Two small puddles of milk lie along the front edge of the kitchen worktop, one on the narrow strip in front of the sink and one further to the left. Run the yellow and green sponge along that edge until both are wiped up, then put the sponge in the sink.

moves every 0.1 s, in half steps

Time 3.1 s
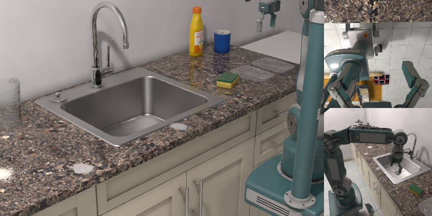C524 R591635715501600500570499571070

R502498499
R492512509500510500500
R481532525498524501500
R468558543498540501500
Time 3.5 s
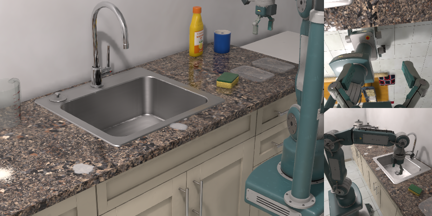C524 R589638717500600500576500565070

R455578556500556500500
R450588562500562500500
R449590565500564500500
R448592566500564500500
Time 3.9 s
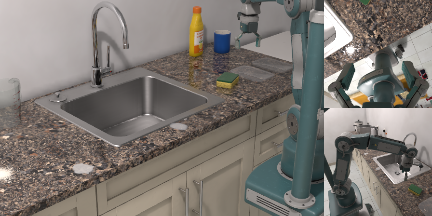C524 R577660733500600499598500520070

R447592565503564500500
R449592565503564500500
R448590564500564500500
R453580557500558500500
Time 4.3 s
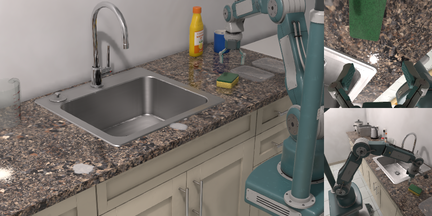C524 R566680747501600499596499473070

R465562546503546500500
R479538529503528500500
R493514511501512502500
R498498501
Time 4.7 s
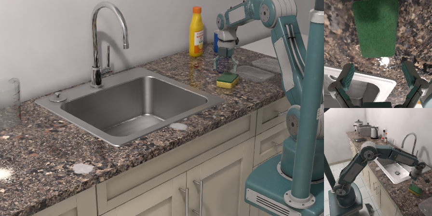C524 R562688753500600500590500456070

hold
hold
hold
hold
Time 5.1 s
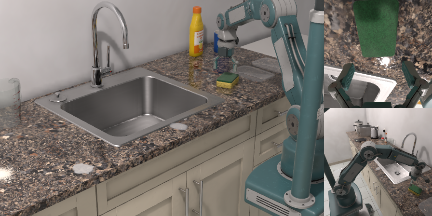C524 R561687753500600500590500456070

R503494498
hold
hold
R502500499
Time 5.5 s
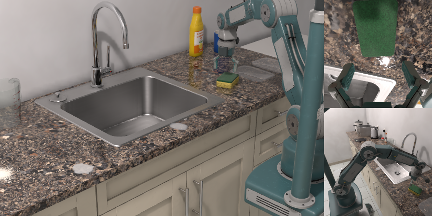C524 R562687752500600500590500456070

R507514509
R514530522
R517544528
R515548526
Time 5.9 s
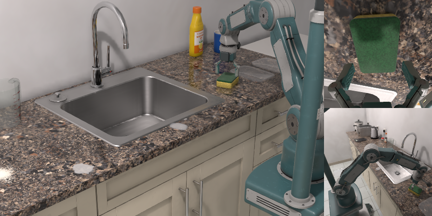C524 R564695757500600500590500456070

R510542520
R509532511
R504518505
R502504499
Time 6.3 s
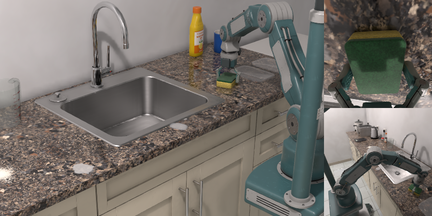C524 R566701760500600500590500456070

hold
R500496497500500500486
hold
R500494497
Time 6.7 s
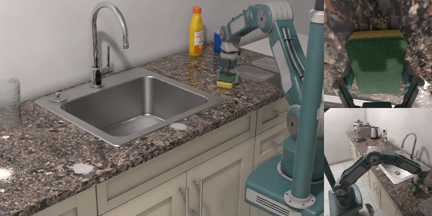C524 R566701760500600500590500456059

hold
hold
R502500499
R502498499500500500490
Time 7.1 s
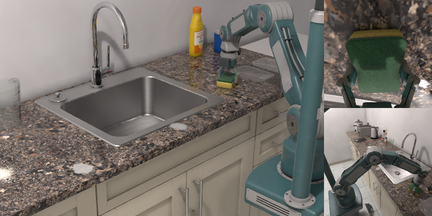C524 R566701760500600500590500456057

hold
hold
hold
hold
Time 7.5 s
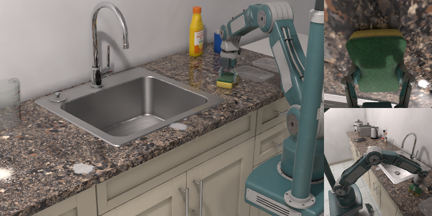C524 R566701760500600500590500456049

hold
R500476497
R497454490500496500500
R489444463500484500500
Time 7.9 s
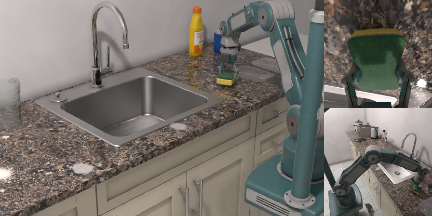C524 R565695758500600500591500458049

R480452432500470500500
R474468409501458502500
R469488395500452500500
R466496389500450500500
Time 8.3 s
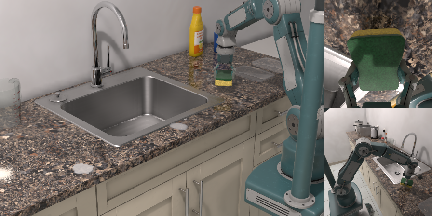C524 R559690738500600500599500490053

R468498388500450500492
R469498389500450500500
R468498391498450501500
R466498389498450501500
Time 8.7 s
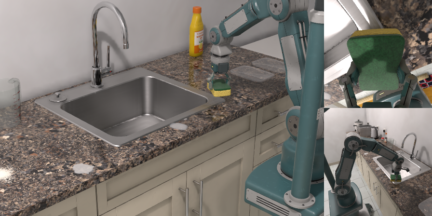C524 R551690714500600500596500528053

R466498389500450500500
R469498389500448500504
R469500392498450501510
R466508402497460500500
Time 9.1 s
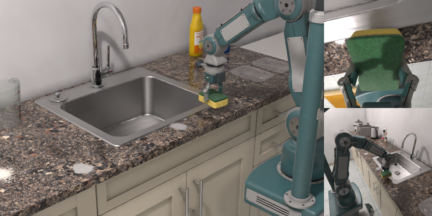C524 R545691693500600501581499558055

R463518417498470501490
R462528438498484501490
R465534459
R473534473
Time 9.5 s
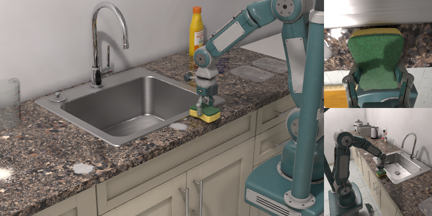C524 R536697678500600500572499569046

R482526481
R491512492
hold
hold
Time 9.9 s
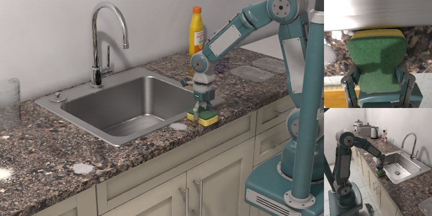C524 R534701676500600500573500569049

hold
hold
hold
R483500488
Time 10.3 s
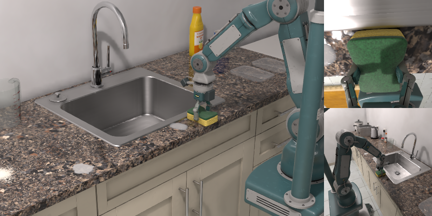C524 R534701676500600500573500569049

R465500474
R449498458
R441498447
R436498441
